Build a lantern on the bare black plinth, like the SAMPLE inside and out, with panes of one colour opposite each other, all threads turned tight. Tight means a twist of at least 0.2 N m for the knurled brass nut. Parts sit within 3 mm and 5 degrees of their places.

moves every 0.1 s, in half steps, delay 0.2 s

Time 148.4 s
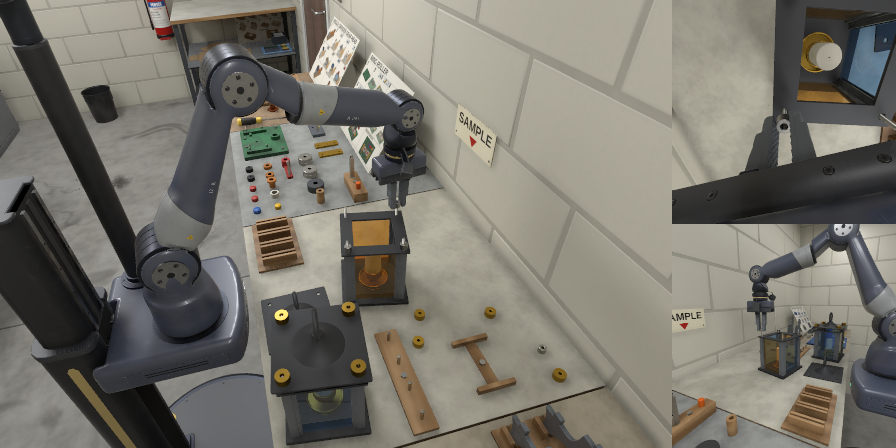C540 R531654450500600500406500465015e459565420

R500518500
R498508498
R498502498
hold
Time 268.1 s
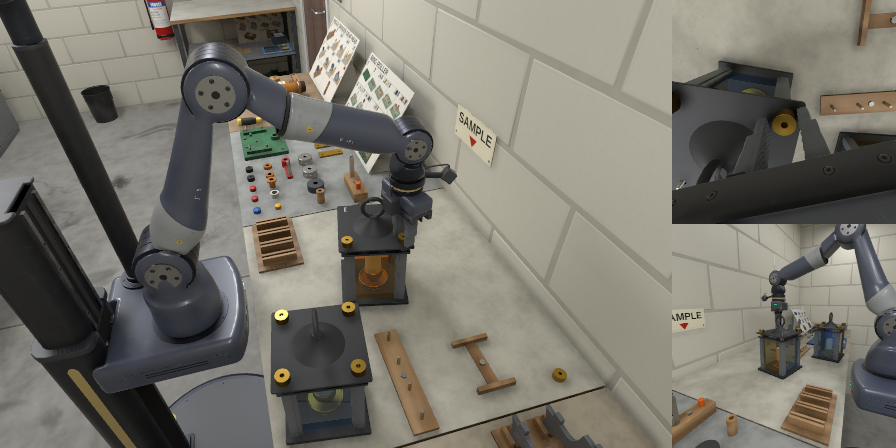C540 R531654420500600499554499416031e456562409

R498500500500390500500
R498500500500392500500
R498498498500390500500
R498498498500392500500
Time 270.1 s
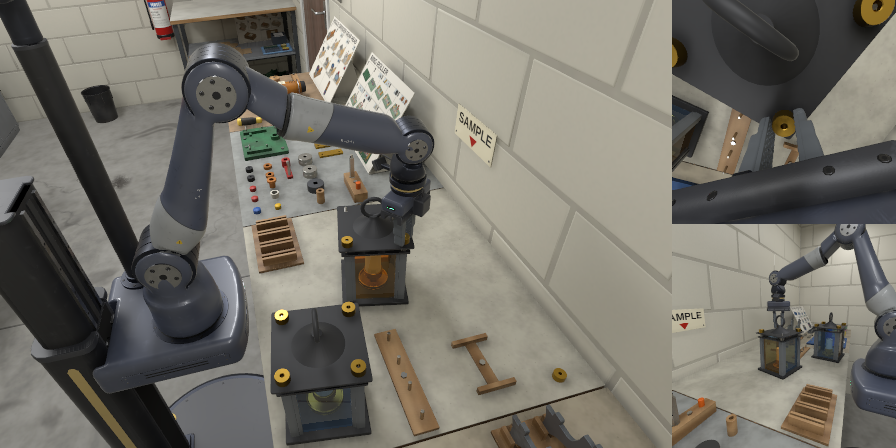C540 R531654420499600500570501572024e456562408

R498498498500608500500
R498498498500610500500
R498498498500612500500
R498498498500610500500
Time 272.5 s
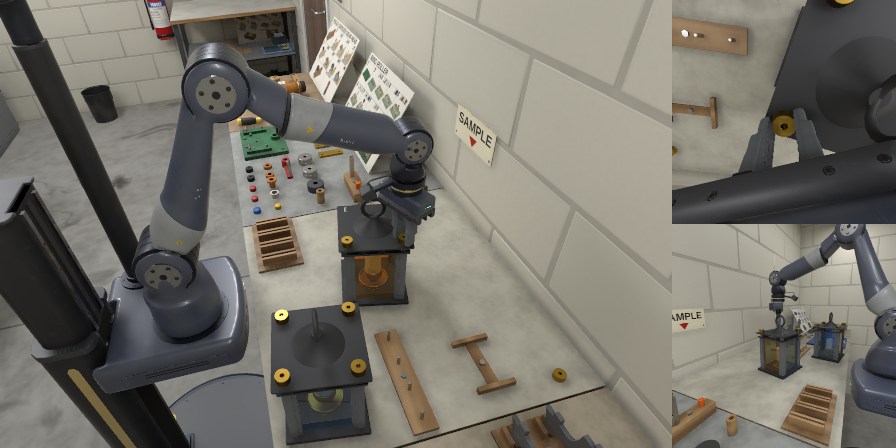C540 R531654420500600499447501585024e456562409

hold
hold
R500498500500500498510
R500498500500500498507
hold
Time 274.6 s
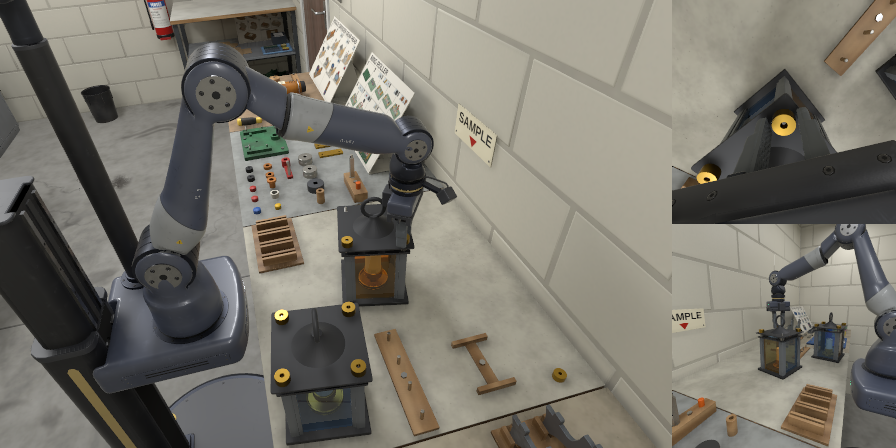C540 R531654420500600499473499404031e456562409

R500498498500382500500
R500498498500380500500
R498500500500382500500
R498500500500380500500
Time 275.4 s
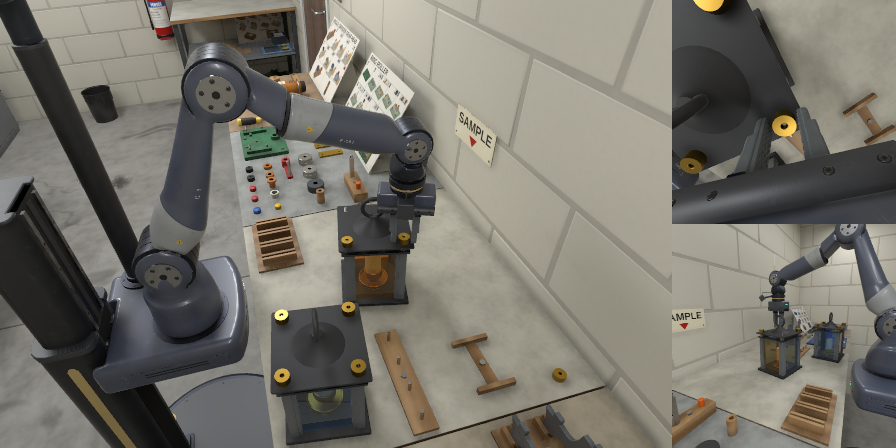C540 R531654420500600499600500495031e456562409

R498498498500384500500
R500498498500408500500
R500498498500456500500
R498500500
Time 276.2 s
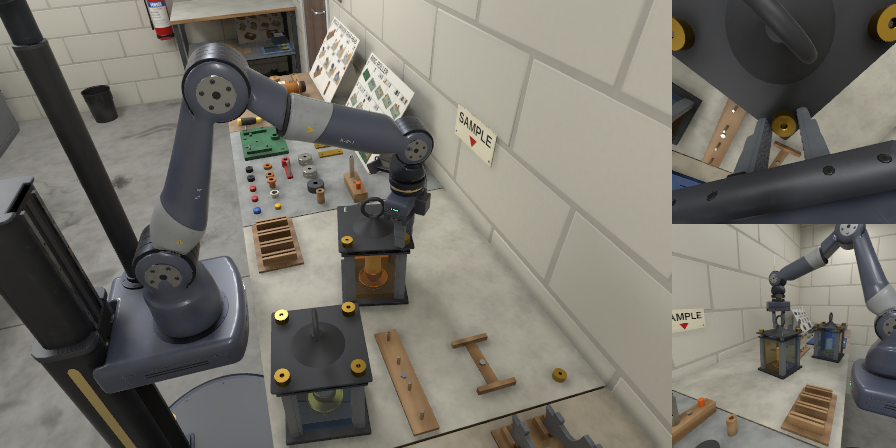C540 R531654420500600499550501586031e456562409

hold
hold
R498500500500524500500
R498500500500568500500
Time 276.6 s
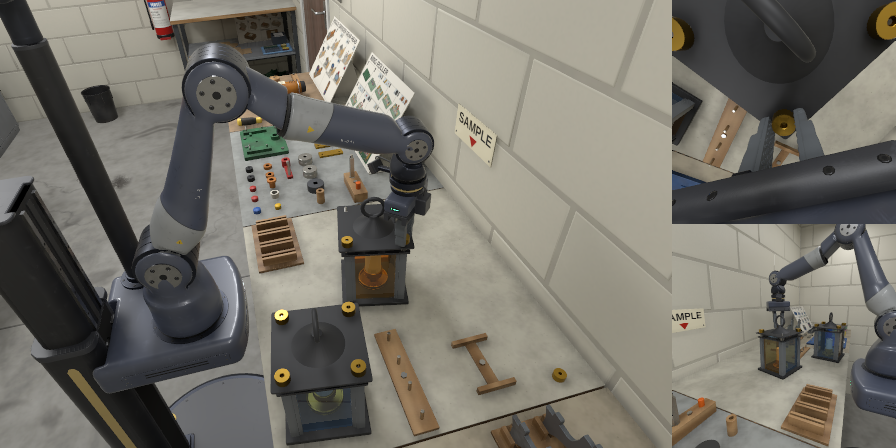C540 R531654420500600499551501586024e456562409

R498500500500598500500
R498500500500608500500
R498500500500610500500
R498500500500608500500
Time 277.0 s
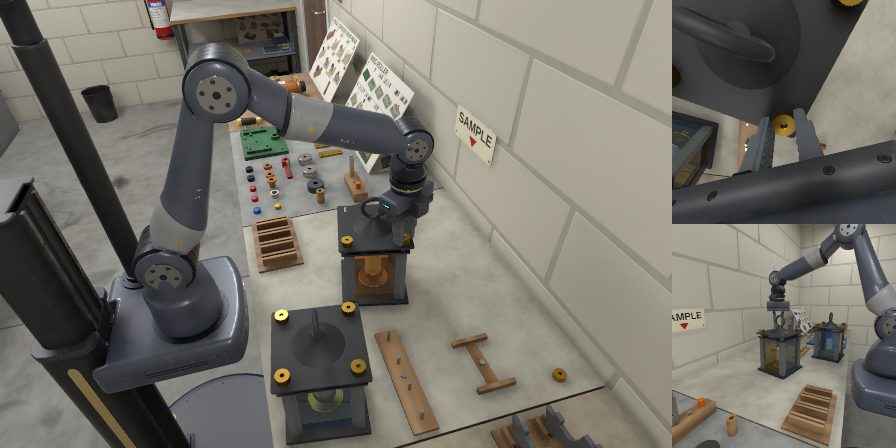C540 R531654420500600499583501556024e456562409

R498500500500610500500
R498500500500610500500
R498500500500608500500
R498500500500608500500
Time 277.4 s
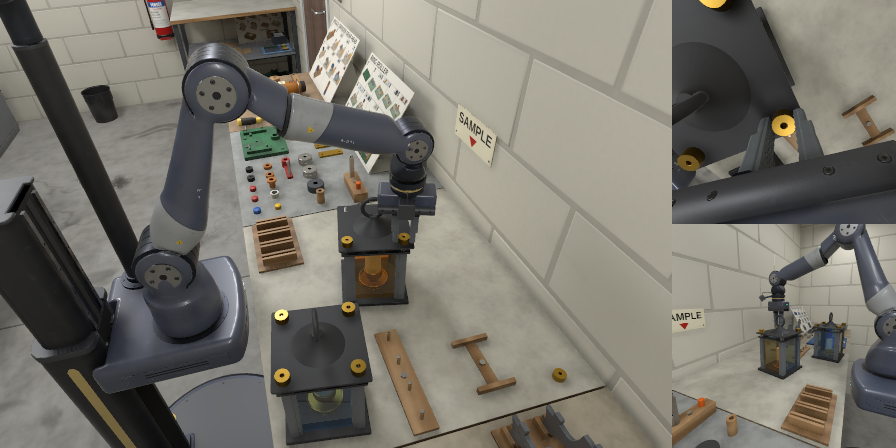C540 R531654420500600499597500476024e456562409

R498500500500608500500
R498500500500610500500
R498500500500608500500
R498500500500610500500
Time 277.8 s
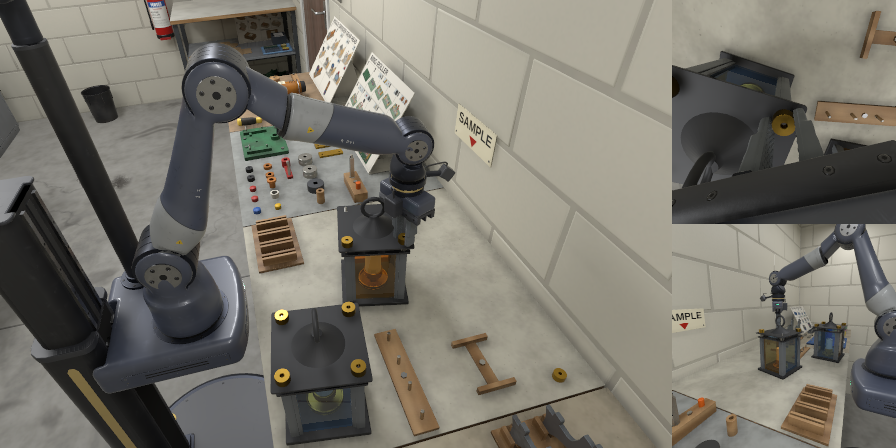C540 R531654420500600500549500413024e456562408

R498500500500612500500
R498500500500610500500
R498500500498610500500
R498500500498610500500
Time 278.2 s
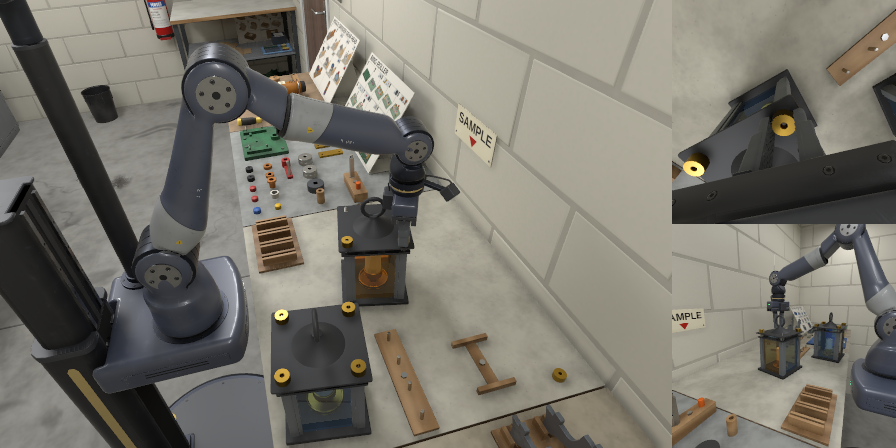C540 R531654420500600500469500405024e456562408

R498500500500610500500
R498500500500610500500
R498500500500610500500
R498500500500612500500
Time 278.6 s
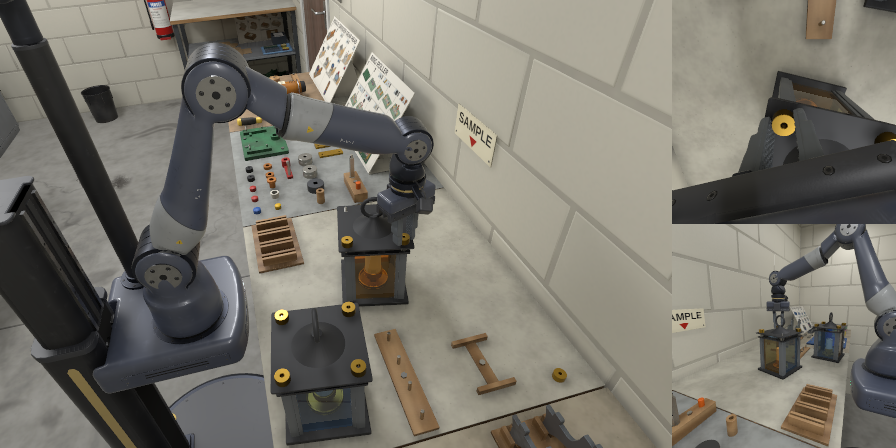C540 R531654420500600499409500458024e456562409

R498500500500610500500
R498500500500610500500
R498500500500610500500
R498500500500610500500
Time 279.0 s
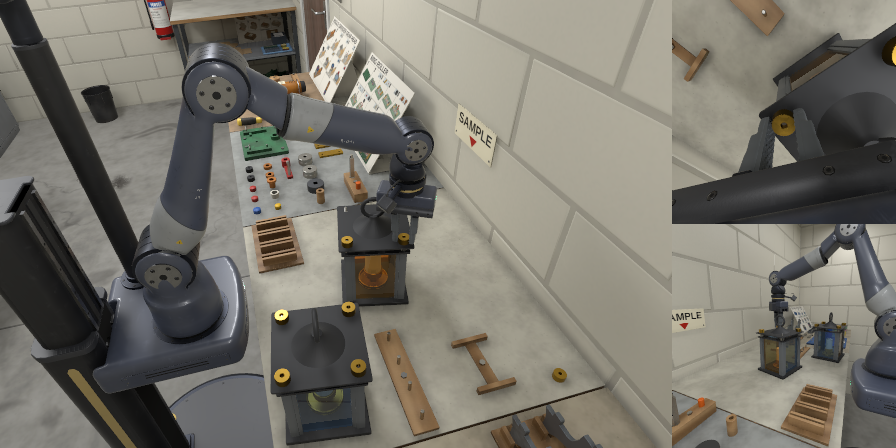C540 R531655420500600499408500539024e456562409

R498500500500584500500
R498500500500542500500
hold
hold
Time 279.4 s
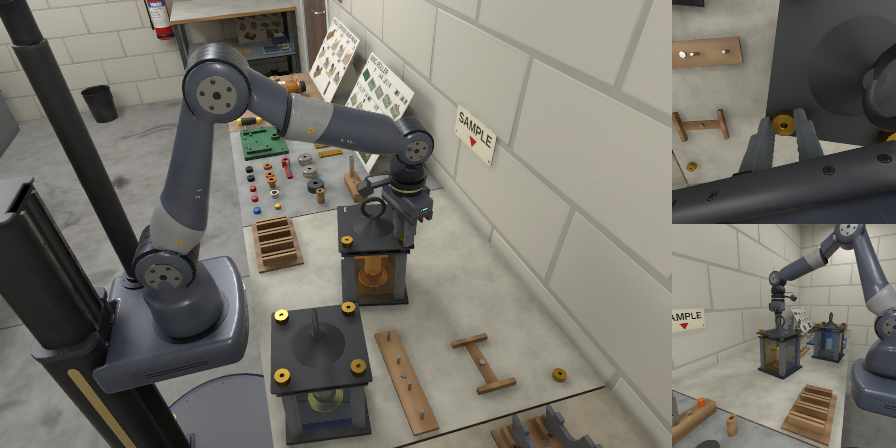C540 R531655420500600499460500592023e456562409

R498500500500500500510
R498500500500500500507
hold
hold
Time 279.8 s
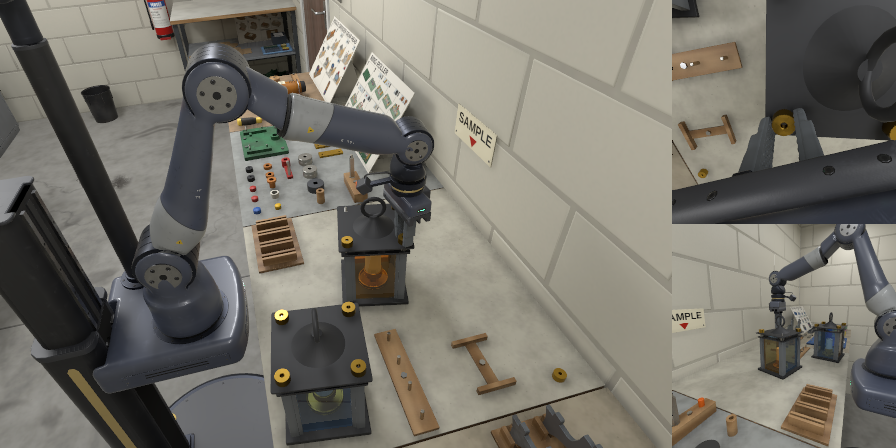C540 R531655420500600499465500594026e456562409

R498498498500492498500
R498498498500454498500
R498498498500414500500
R500498498500394502500
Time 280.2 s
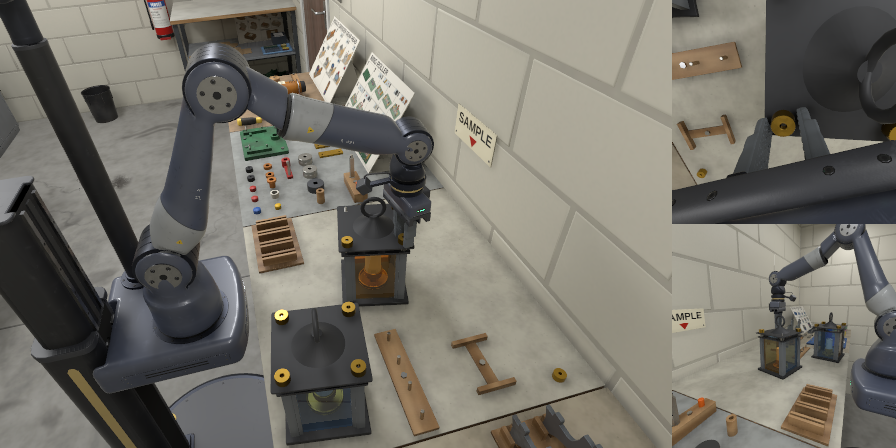C540 R531655420500600499462501593030e456562409

R500498498500388500500
R498500500500390500500
R498500500500390500500
R498500500500390500500
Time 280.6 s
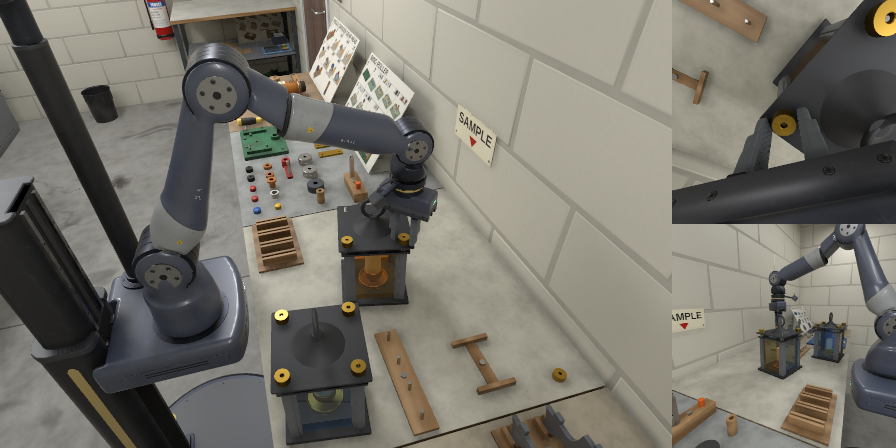C540 R531655420500600499410500544030e456562409

R498498498502390500500
R498498498500390500500
R500498498500390500500
R500498500500390500500
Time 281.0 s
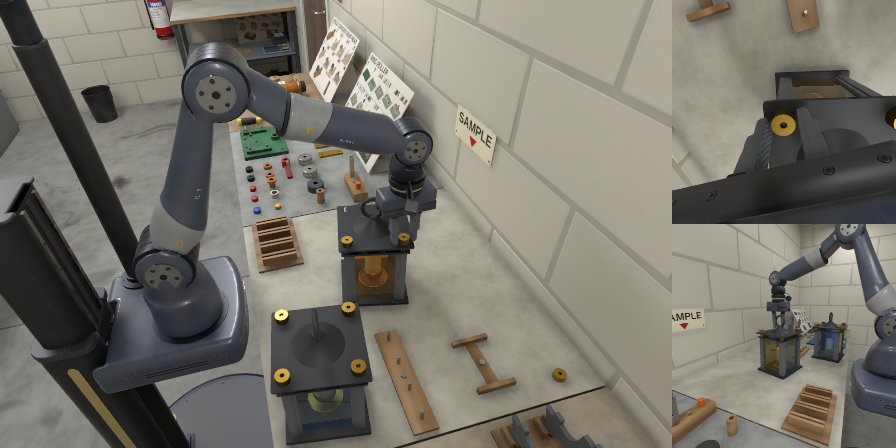C540 R531655420500600500407500464030e456562409

R498500500500390500500
R498500500500390500500
R498498498500390500500
R498498498500388500500
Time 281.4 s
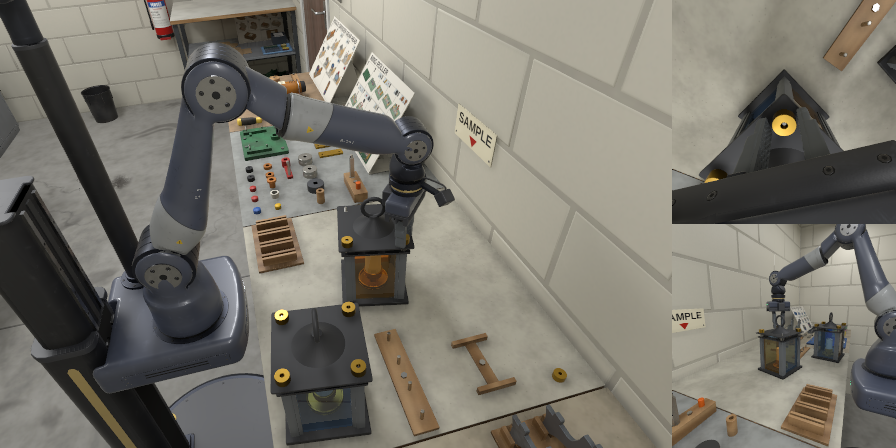C540 R531655420500600499464500407030e456562409

R498500498500390500500
R498500500500390500500
R498500500500390500500
R498498500500388500500
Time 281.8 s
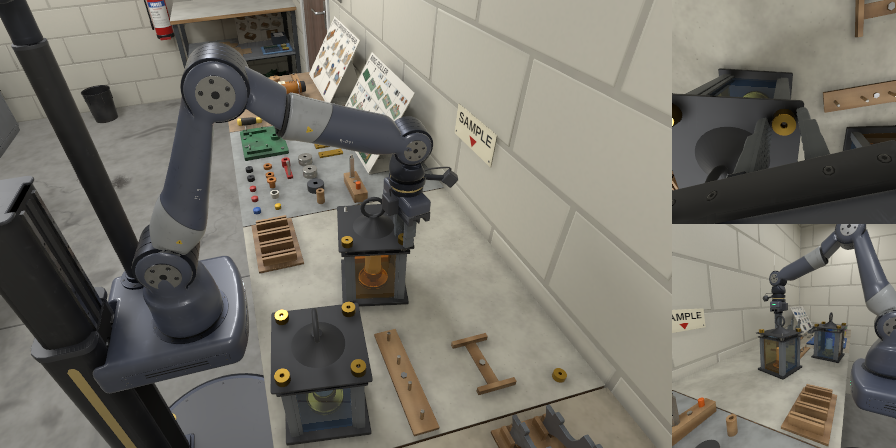C540 R531655420500600500544500410030e456562408

R500498498500390500500
R500498498500392500500
R498500498500390500500
R498500500500390500500
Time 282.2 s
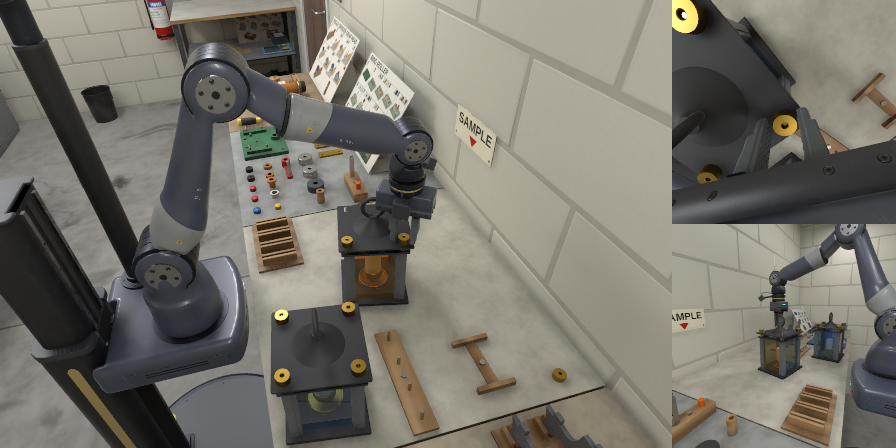C540 R531655420500600500596500472030e456562408

R498498500500390500500
R500498500500390498500
R500498498500398498500
R498498498500438500500
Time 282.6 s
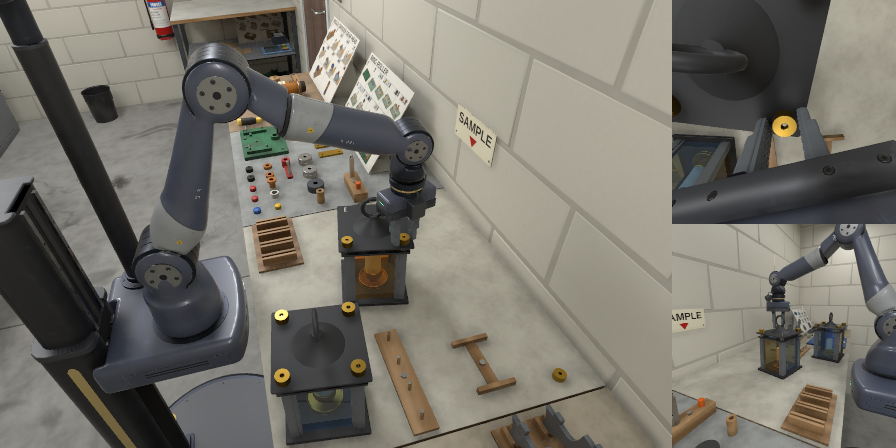C540 R531655420499600500585501552030e456562409

R498498498500478500500
hold
hold
R498500500500502500469
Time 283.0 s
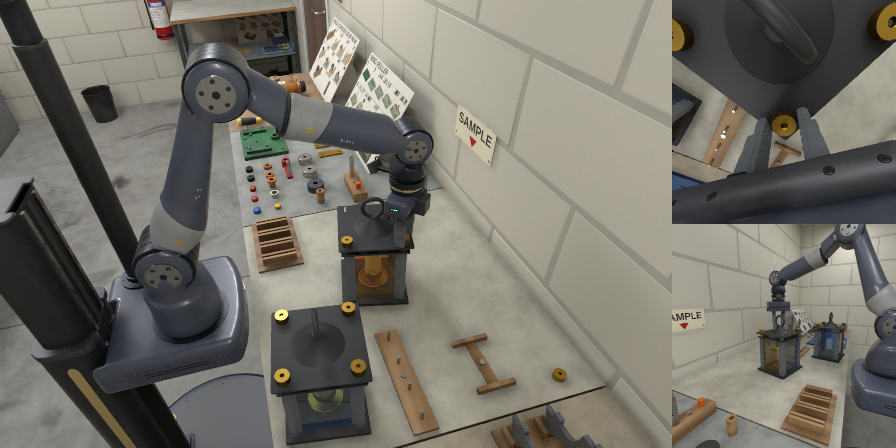C540 R531654420500600499550501586030e456562409

hold
hold
hold
R498500498500508500500
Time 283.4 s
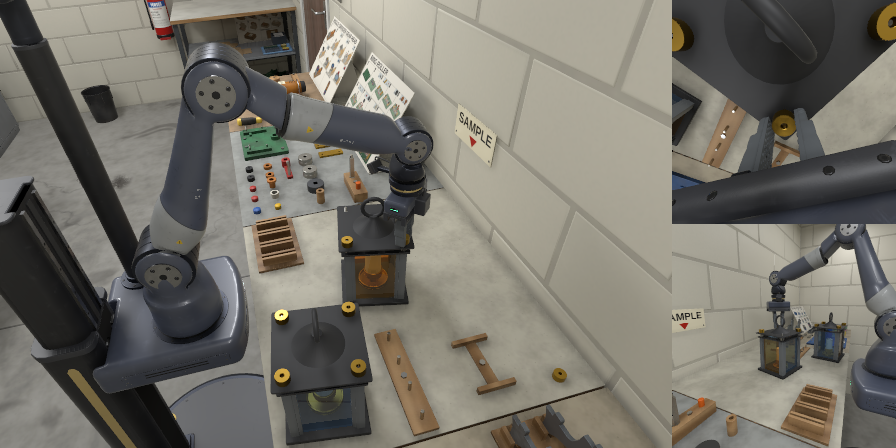C540 R531655420500600499551501586025e456562409

R498500498500548500500
R498500498500590500500
R498500498500610500500
R498500498500612500500
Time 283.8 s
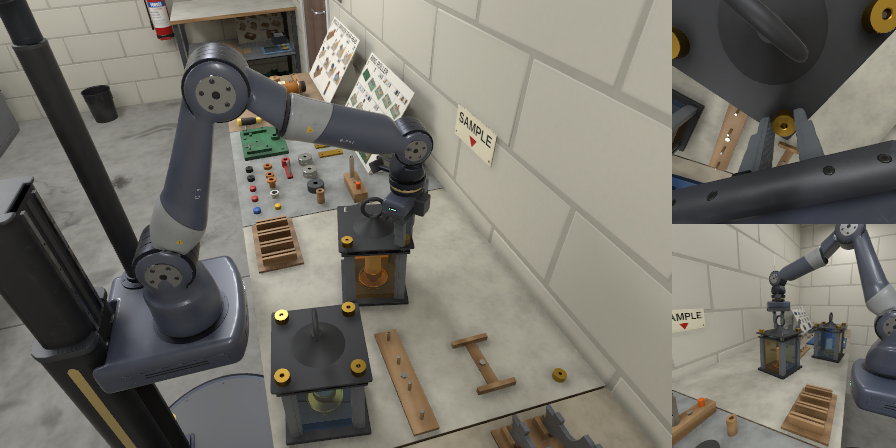C540 R531655420500600499563500578024e456562409

R498500498500612500500
R498500498500612500500
R498500498500612500500
R498500498500614500500
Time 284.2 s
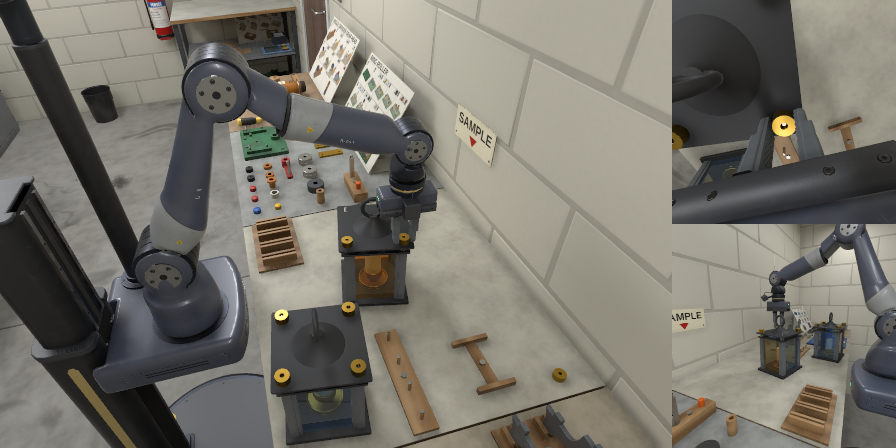C540 R531655420500600499600500505024e456562409

R498500498500616500500
R498500498500614500500
R498500498500614500500
R498500498500614500500
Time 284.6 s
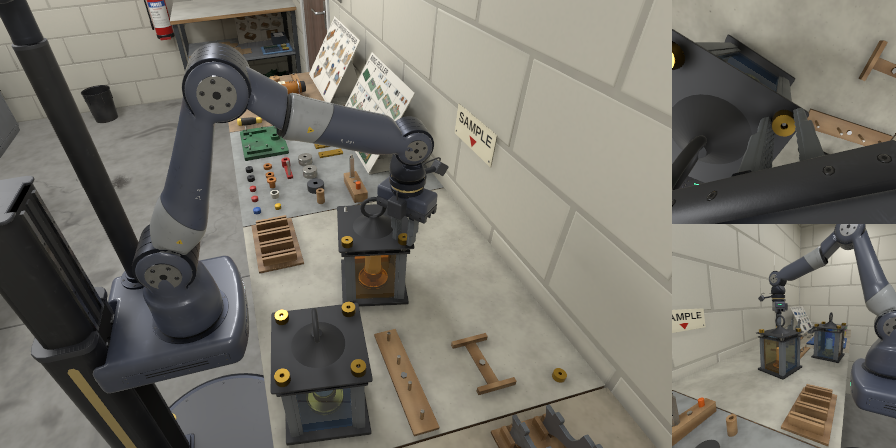C540 R531655420500600500569500428024e456562409

R498500500500616500500
R496500500500616500500
R496500500500612500500
R498500500500612500500
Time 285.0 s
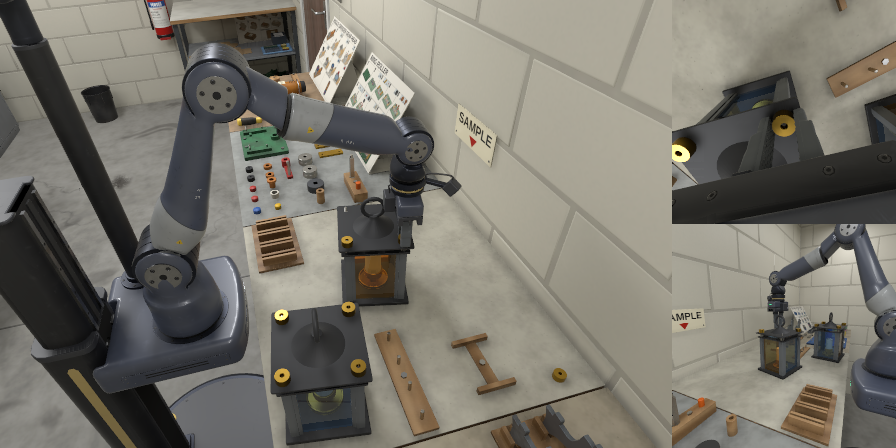C540 R531655420500600500490500401024e456562408

R498500500500614500500
R498498500500612500500
R498500500500616500500
R498500500500614500500
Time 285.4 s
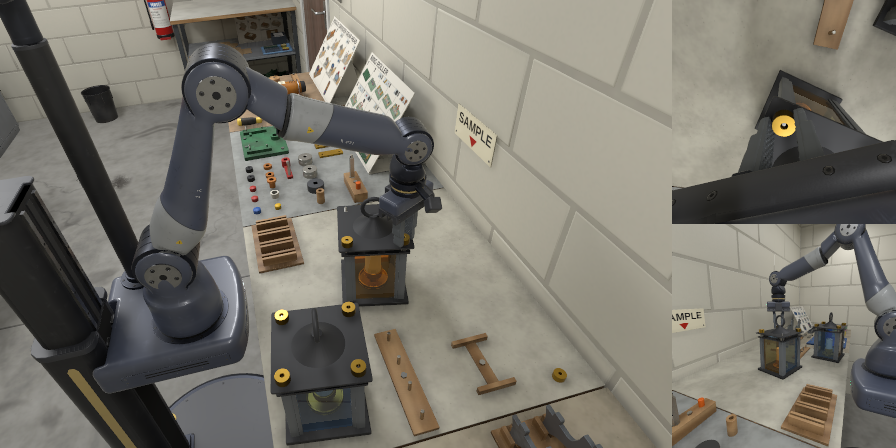C540 R531655420500600500419500441024e456562408

R498500498500598500500
R498498498500582500500
R498498498500562500500
R498498500500544500500
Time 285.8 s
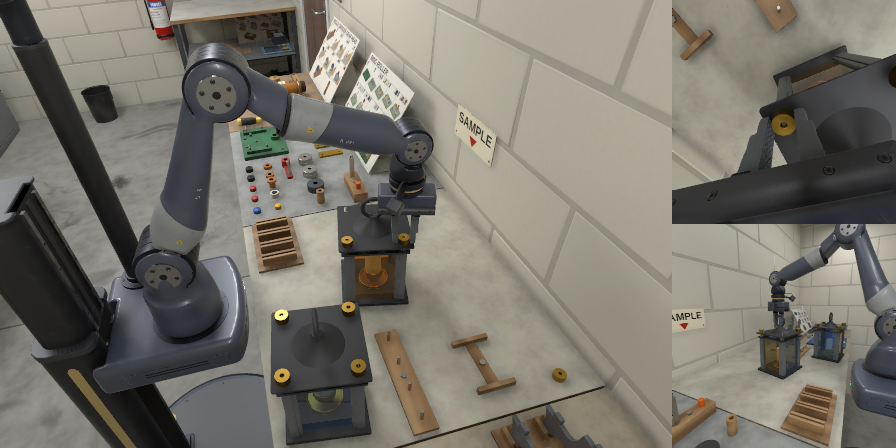C540 R531655420500600500402500517025e456562409

R498498500500536500500
R498498500500530500500
R498498498500518500500
hold
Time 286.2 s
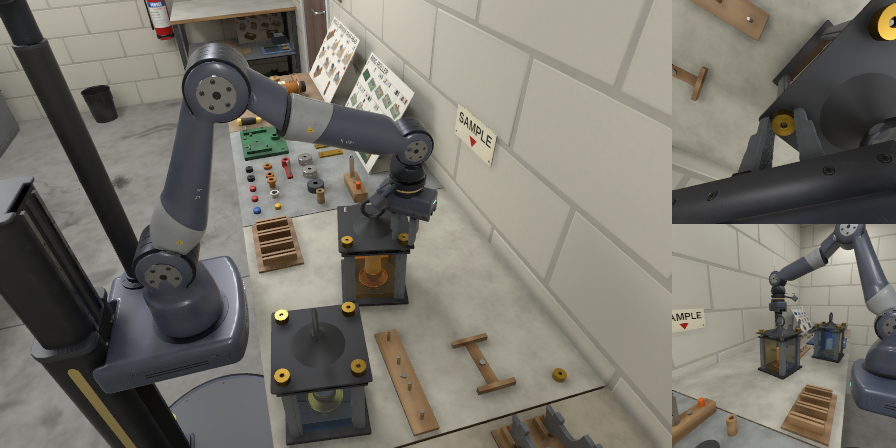C540 R531655420500600499415500552024e456562409

hold
R498498498500500500516
hold
R498500500
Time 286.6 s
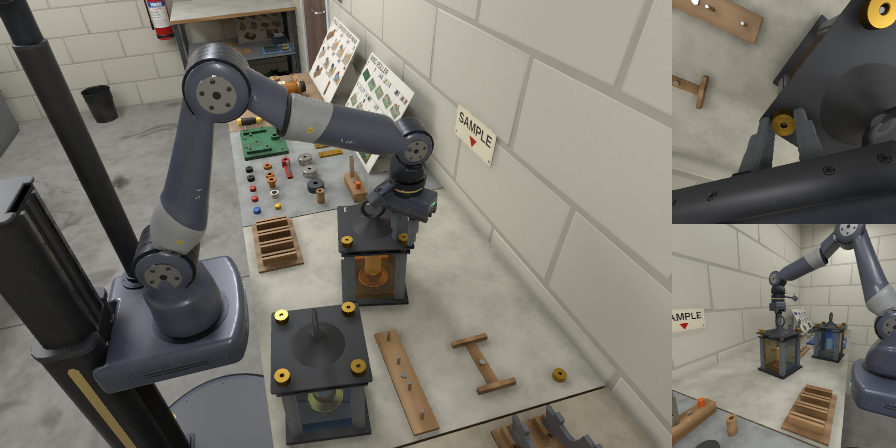C540 R531655420500600499419500559024e456562409

R498500500
R498496500
R498476498
R502456496500498500500
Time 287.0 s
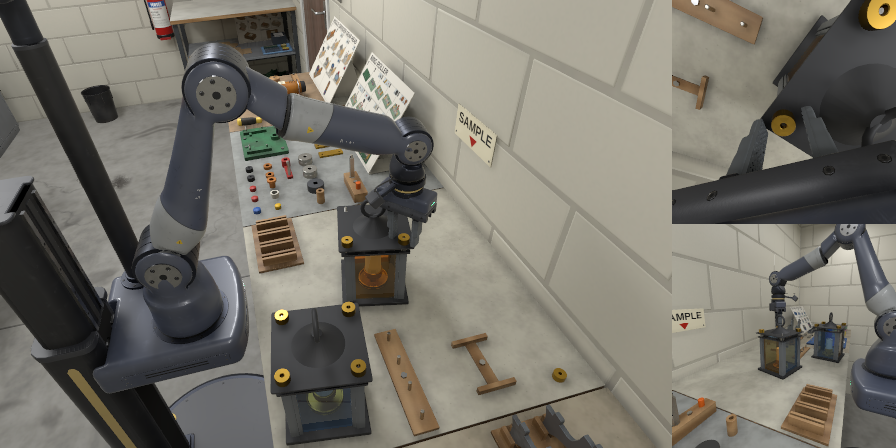C540 R531655420500600499419500559040e456562409

R519452483498486502500
R540464467496472504500
R562502448492458503500
R576540437490448503500
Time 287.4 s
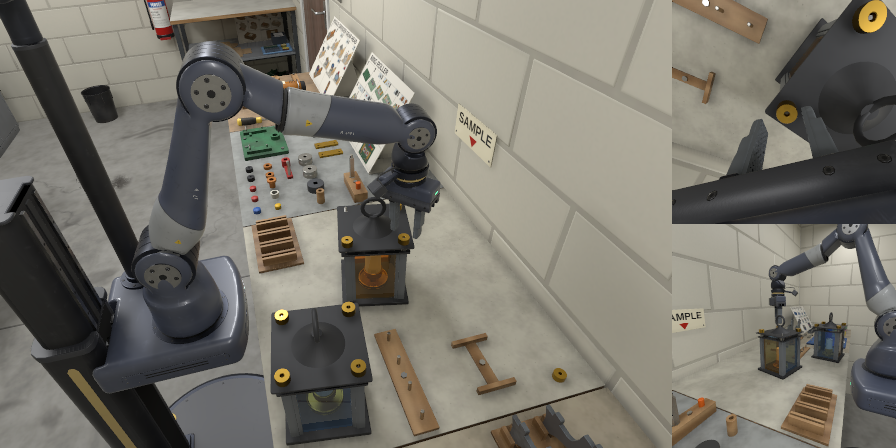C540 R533647419500600499416500555040e455561408

R583556433488442503500
R585558430488440501500
R587556430488440499500
R585556432488442499500
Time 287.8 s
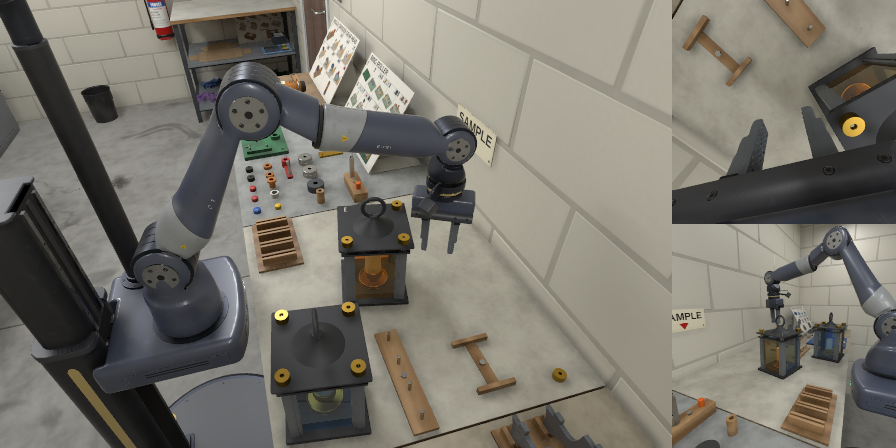C540 R549652407498600491402500521040e470570406

R587556432486440497500
R587554434486440495500
R589556432488440493500
R589556434491442491500
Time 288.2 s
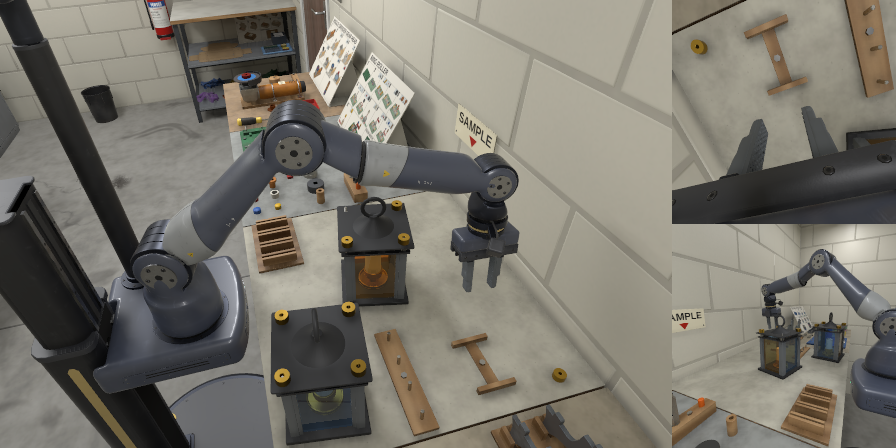C540 R568665392503598483403499477040e485585402

R589554434489442491500
R588554438489442489500
R584554442493444489500
R576554445495450490500
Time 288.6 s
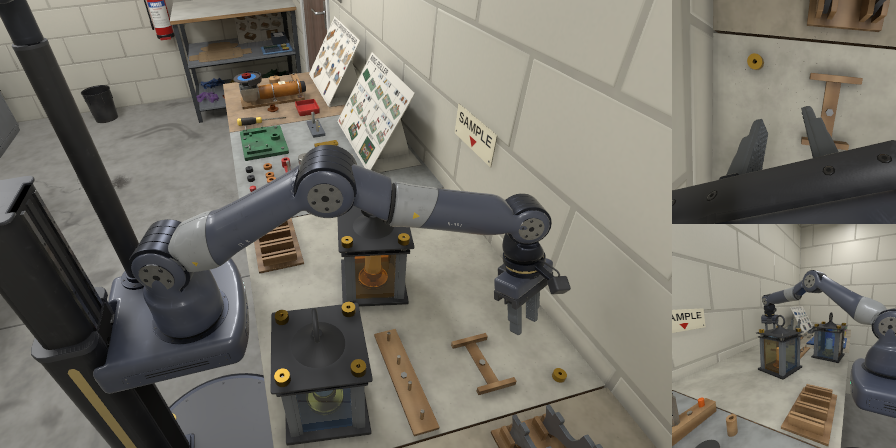C540 R588677377516596479422499437040e496603396

R550550465495468492500
R523542486496484494500
R506522498
hold
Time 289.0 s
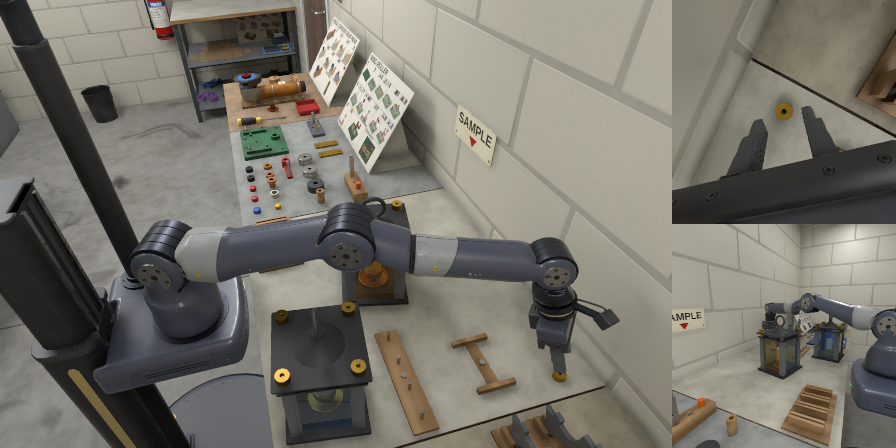C540 R603689366528594482448499414040e503626389

hold
hold
R500514500
R500532500
